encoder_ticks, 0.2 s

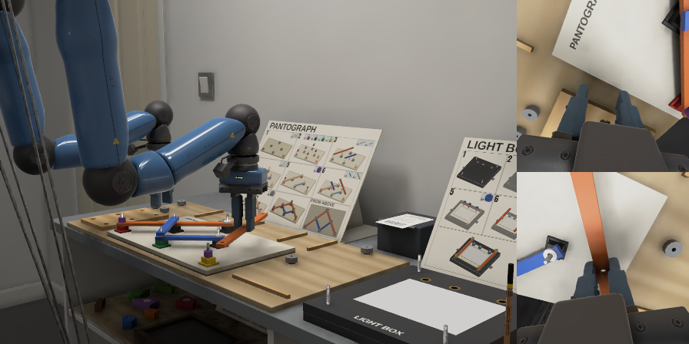R joints 1 -2 114 0 -112 -32, 415 -222 914, 0 0 -100, 52 -85 0, 17. L joints -10 3 108 0 -111 -61, 439 149 909, 0 0 -100, -95 -31 0, 37. Torso joints 752. Base. Camera -429 -1256 1248, 64 75 -16, 76 -65 -1
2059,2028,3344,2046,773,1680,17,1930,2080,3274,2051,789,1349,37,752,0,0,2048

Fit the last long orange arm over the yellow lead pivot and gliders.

1969,2018,3371,2046,756,1679,0,2014,2108,3230,2046,808,1480,37,752,0,0,2048
